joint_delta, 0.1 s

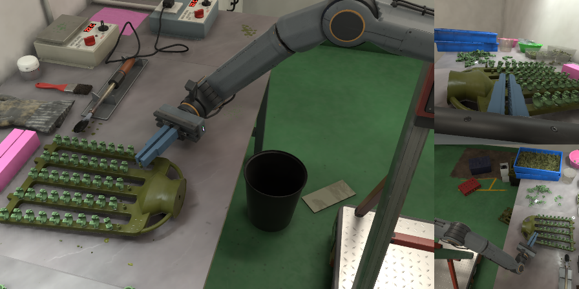R joints 96 76 62 96 78 46, 232 -814 70, 94 -33 -8, -33 -94 -7, 6. Torso joints 582. Camera 845 -472 770, -70 -19 -69, -26 97 0

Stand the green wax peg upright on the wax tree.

R500508492500500500501
